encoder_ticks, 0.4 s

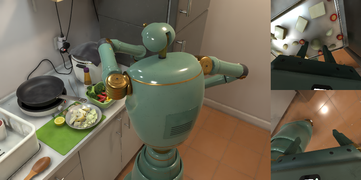R joints -16 74 -37 136 50 -77 85, 182 -321 711, 0 0 -100, 0 -100 0, 110. L joints 112 -4 -119 82 129 -74 94, 459 -57 887, -1 0 -100, -10 -100 0, 49. Torso joints 288. Base. Camera -798 551 1869, 71 -33 -61, -41 -91 1
1865,2892,1627,3597,2620,1176,3011,110,3321,1999,692,2986,3520,1203,3119,49,288,0,0,2048

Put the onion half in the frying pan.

1865,2892,1627,3597,2620,1175,3011,110,3315,1997,690,2983,3514,1208,3118,49,288,0,0,2048
